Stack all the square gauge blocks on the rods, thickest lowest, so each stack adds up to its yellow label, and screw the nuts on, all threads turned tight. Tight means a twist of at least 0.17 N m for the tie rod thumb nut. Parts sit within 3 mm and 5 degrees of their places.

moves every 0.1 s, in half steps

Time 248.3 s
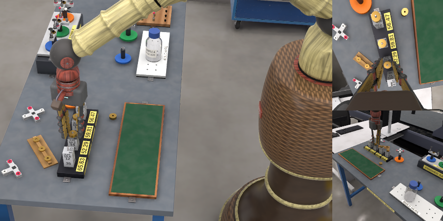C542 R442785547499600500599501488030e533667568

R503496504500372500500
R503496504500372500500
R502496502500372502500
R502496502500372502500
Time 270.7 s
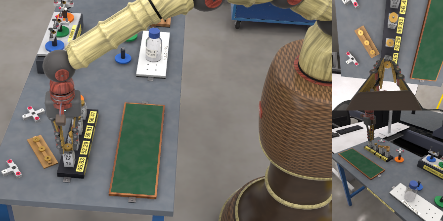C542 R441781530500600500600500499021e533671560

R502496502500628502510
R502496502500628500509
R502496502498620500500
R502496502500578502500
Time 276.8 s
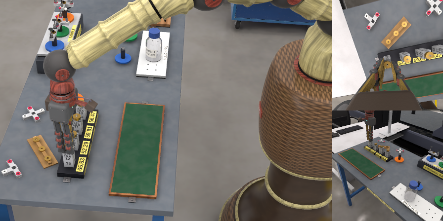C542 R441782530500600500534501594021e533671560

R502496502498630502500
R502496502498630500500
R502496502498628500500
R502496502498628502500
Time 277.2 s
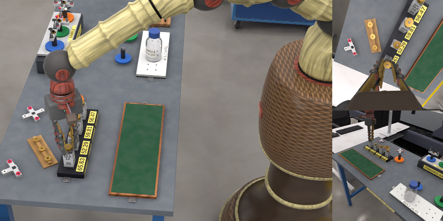C542 R441782530500600500595500532021e533671560

R502496502500628502500
R502496502500628502500
R502496502498628500510
R502496502498628500509
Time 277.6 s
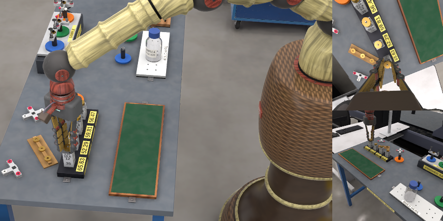C542 R441782530500600499584500446021e533671560

R502496502500620502500
R502496502500578502500
R502496502500532500500
R502496502500506500500
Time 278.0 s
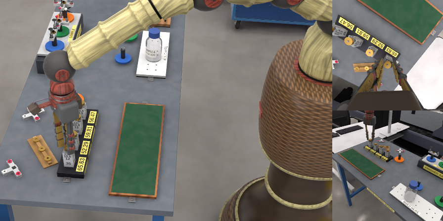C542 R440782530500600500551500414030e533671560

hold
hold
hold
hold
R503496504500450500500
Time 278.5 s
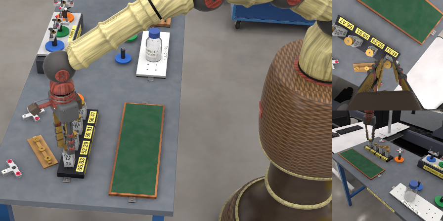C542 R440782529499600500553500415030e533671559

R505496503500400500500
R505496503500374500500
R503494504500372500500
R503496504500372500500
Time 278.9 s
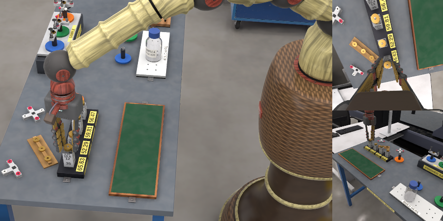C542 R441782530499600500599501485030e534671560

R503496504500372500500
R502496502500372500500
R502494502500372500500
R503496504500372500500
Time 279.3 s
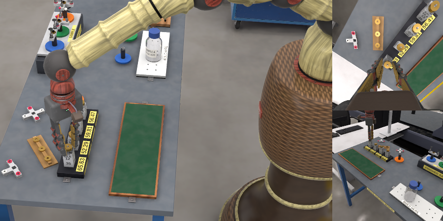C542 R441782530499600499574501568030e533670560

R503496504500372502500
R503496504500372502500
R502496502500372500500
R502496502502372500500
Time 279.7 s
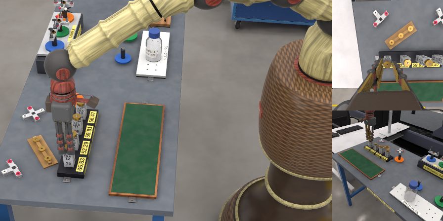C542 R440782530499600499493501600030e534670560

R500496502502372500500
R502496502500372502500
R502496502500372500500
R502494502500372500500
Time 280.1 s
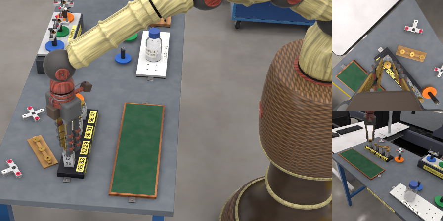C542 R440782530500600499418500557030e533671560

R502496502500372500500
R502496502500372502500
R502496502500372502500
R502494500500372502500
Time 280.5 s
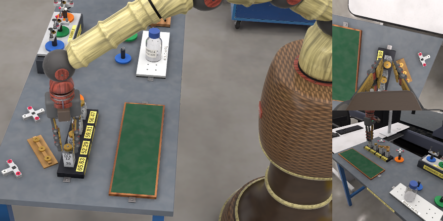C542 R440782530500600499404499472030e533671560

R504496499500372500500
R504496501500372500500
R504496501500372500482
R503494504500372502500
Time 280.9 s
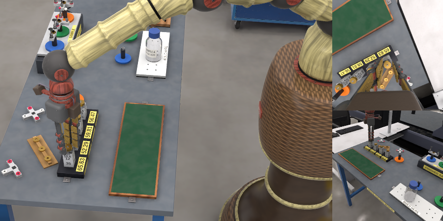C542 R440782530500600499462499407030e533671560

R502494502500380502500
R504496501500422500500
R504498501500468500500
hold
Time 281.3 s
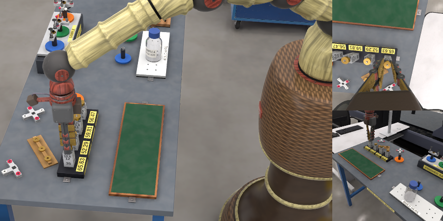C542 R440782530500600499508499400022e533671560

hold
R502494502500500500500
hold
hold
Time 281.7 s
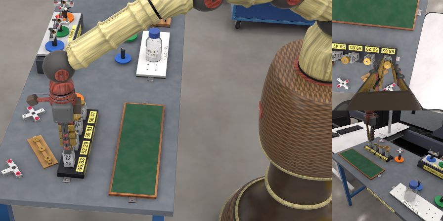C542 R440782530500600499508499400021e533671560

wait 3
R502492502
hold
hold
R502492502500550500500
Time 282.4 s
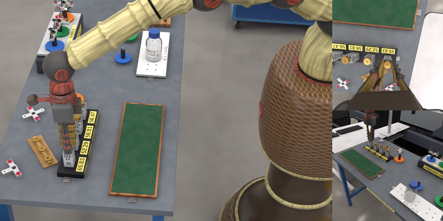C542 R440782530500600499506499400021e533671560

R502492502500600500500
R502492502500626500500
R502492502500626500500
R503492504498628500500
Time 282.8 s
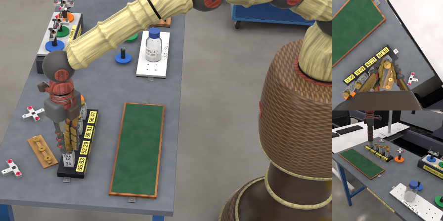C542 R440782530500600499428500431021e533671560

R503492504498628500500
R503492504500628500500
R503492504500628500500
R503492504498628500500
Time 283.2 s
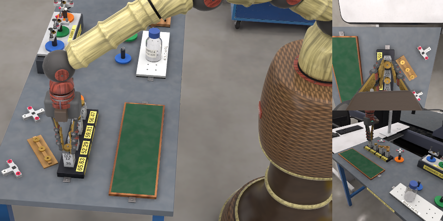C542 R440782530500600499401500513021e533671560

R503492504498628500500
R503492504498628500500
R503492504500628500500
R502492502498628500500
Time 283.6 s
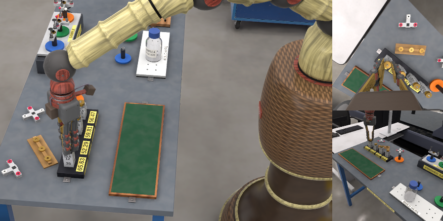C542 R440782530499600499448500585021e533670560

R502492502498628500500
R504492501498630500500
R504492501498630500500
R504492501498628500500
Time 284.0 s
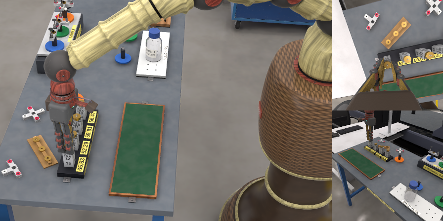C542 R440782530499600500535501594021e534670560

R502492502498628500500
R502492502498628500500
R502492502498628500500
R502492502498628502500
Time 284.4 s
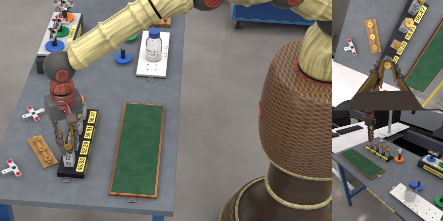C542 R441782530500600500595500532021e533671560

R502492502498628502500
R502492502498628502500
R502492502498628502510
R502492502498628502509
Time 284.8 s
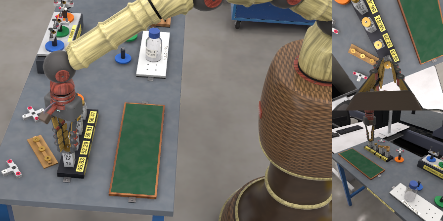C542 R441782530500600500584500446021e533671560

R502492502498620502500
R502492502500580500500
hold
R504502501500506500500
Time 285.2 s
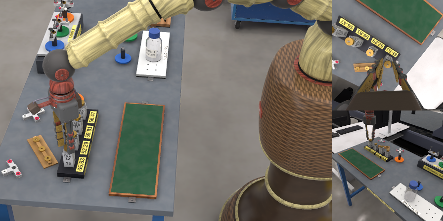C542 R440781530500600500551500414030e533671560

hold
hold
hold
hold
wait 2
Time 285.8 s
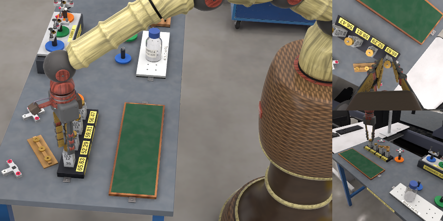C542 R441782530499600500551500414030e533671560

hold
R503498504
hold
hold
hold
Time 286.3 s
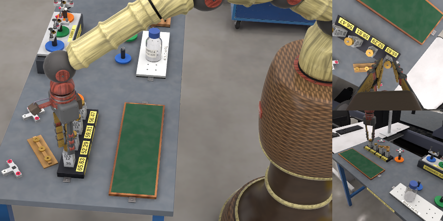C542 R441782530499600500551500414030e533671560

R502496502500450500500
R504496501500400500500
R504496501500374500500
R503494504500372500500
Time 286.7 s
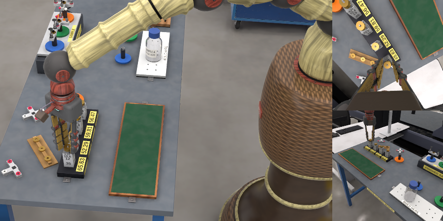C542 R441782530499600500588500453030e533671560

R503494504500372502500
R503496504500372502500
R505496503502372500500
R503496504502372500500
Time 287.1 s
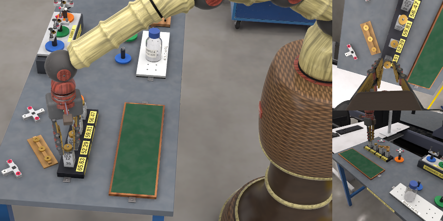C542 R441782530499600500592501540030e534670560

R502496502500372500500
R502496502500372500500
R502496502500372500500
R500496502500372500500
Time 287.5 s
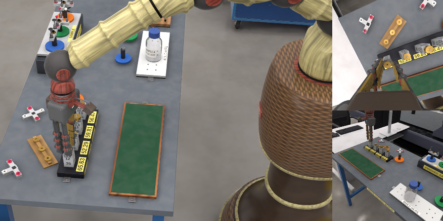C542 R441782530499600499526501596030e534670560

R501496504500372500500
R503496504500372502500
R502496502500372502500
R502494502502372502500
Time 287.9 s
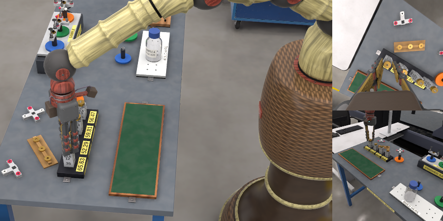C542 R440782530499600498441501581030e533670560

R502496502502372502500
R502496500500372500500
R502496500500372500500
R502496502500372500500
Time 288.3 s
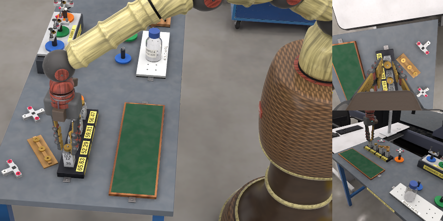C542 R440782530500600499400500505030e533671560

R502494502500372502500
R504494501500372502500
R504494501500372502500
R504496501502372500483
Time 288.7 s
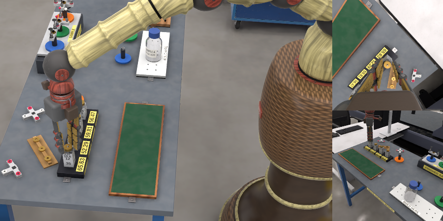C542 R440782530500600499434499425030e533671560

R502496502502372500500
R502498502500380500500
R504496501500422500500
R505496503500468500500
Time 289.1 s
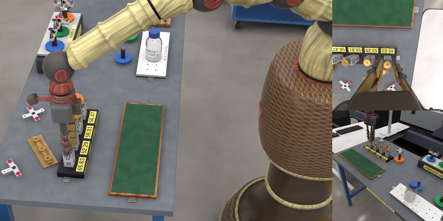C542 R440782530500600500505500400029e533671560

R502494502
hold
hold
hold
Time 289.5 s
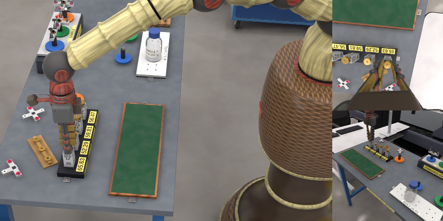C542 R441782530500600500507500400022e533672559

hold
R502496502498548502500
R502496502498598502500
R500496502498626500500
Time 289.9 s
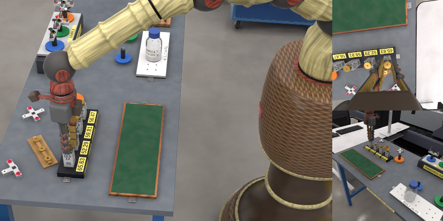C542 R440782530499600500476500403021e533671560

R500496502498628500500
R500496502498628500500
R503496504498628500500
R503496504498628500500
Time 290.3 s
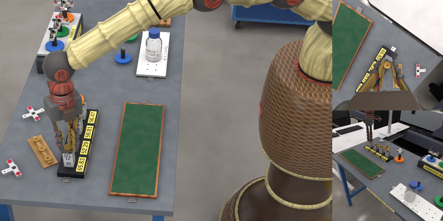C542 R440782530500600499409500458021e533672560

R503496504498628500500
R503496504498628500500
R503496504498628500500
R503496504498628500500
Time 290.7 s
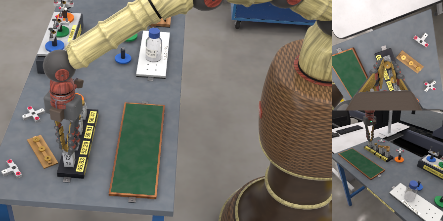C542 R440782530499600499411500545021e533671560

R503496504500628500500
R505496503500628500500
R505496503498628500500
R504496501498628500500
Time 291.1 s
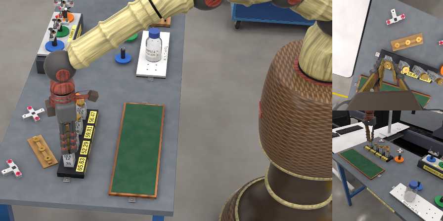C542 R440782530499600499479501598021e534670560

R504496501498628500500
R504496501498628498500
R504496501498628500500
R504496501498628500500
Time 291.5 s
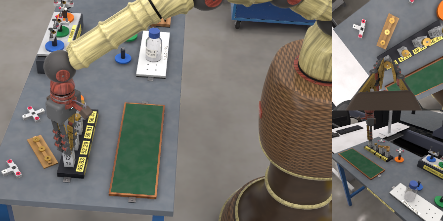C542 R440782530499600500563501578021e533671560

R504496501498628500500
R504496501498628500500
R502496502498630500500
R502496502498630502500
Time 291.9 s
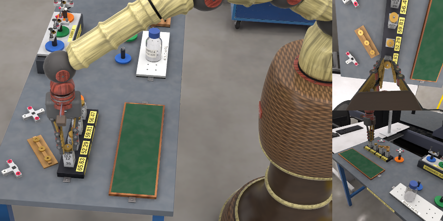C542 R441782530500600500600500499021e533671560

R502496502498628502510
R502496502498628500509
R502496500498620500500
R502496502500578500500
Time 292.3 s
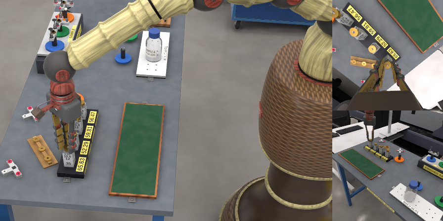C542 R441782530500600499563500422022e533671560

R502494502500532500500
hold
R502494502
hold
hold
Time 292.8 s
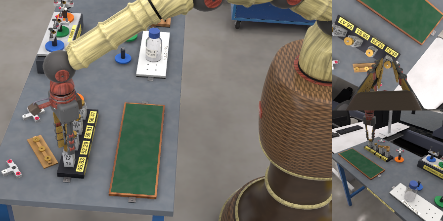C542 R441782530500600500551500414030e533671560

hold
R502496502500454500500
R502496502500408502500
R503496504500382502500
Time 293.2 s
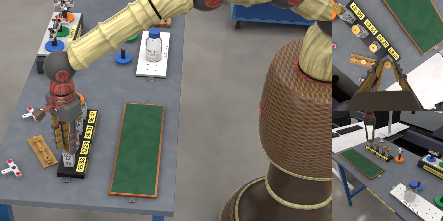C542 R440782530499600500581501441030e533671560

R505496503500380500500
R505496503502380500500
R503496504500380500500
R502496502500380500500
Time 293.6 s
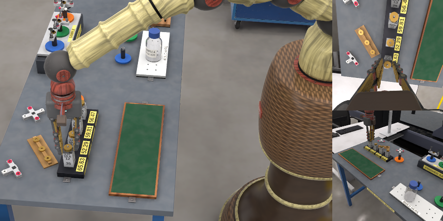C542 R440782530499600499598501521030e534670560

R503496504500380500500
R502496502500380502500
R503496504500380502500
R503496504502380500500
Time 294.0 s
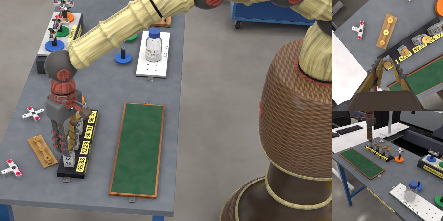C542 R441782530498600499549502587030e534670560

R503496504502380500500
R500496502500380500500
R502496502500382500500
R502496502500382502500
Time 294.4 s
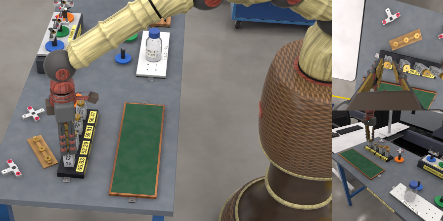C542 R440782530499600499469501595030e533671560

R502496502500380502500
R502496502500380502500
R502496502502380500483
R502496502502380500500
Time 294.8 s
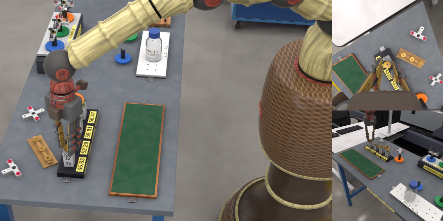C542 R440782530500600499409500540030e533671560

R502496502502388500500
R502494502500428502500
R502494502498470502500
hold
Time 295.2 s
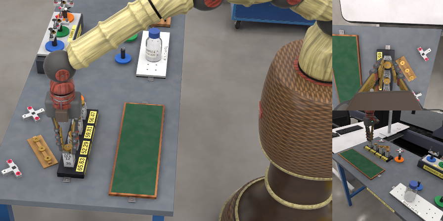C542 R440782530499600498400499498022e533671560

R502494502500500500500
hold
hold
hold
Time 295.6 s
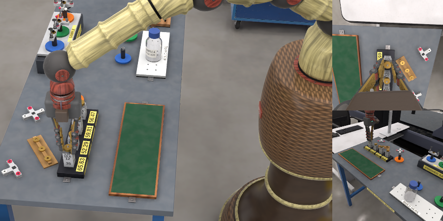C542 R440782530499600499400499499021e533671560

hold
hold
R502492502
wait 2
R500492502500546500500
R500492502498592500500
R503492504498616500500
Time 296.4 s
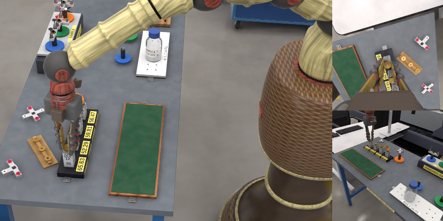C542 R440782530499600499407500537021e533671560

R503492504498618500500
R503492504498618500500
R503492504498618500500
R502492502498618500490
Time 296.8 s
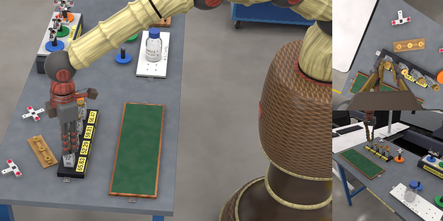C542 R440782530499600499465500594021e534670560

R502492502498618500500
R502492502498618500500
R502492502498618500500
R502492502498618500500
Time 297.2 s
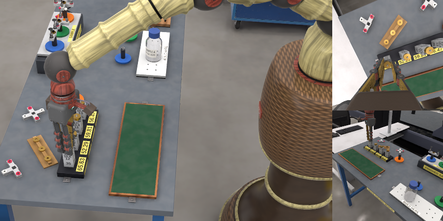C542 R440782530499600500545501589021e534670560

R502492502498618500500
R502492502498618500500
R502492502498614500500
R502492502498596502500
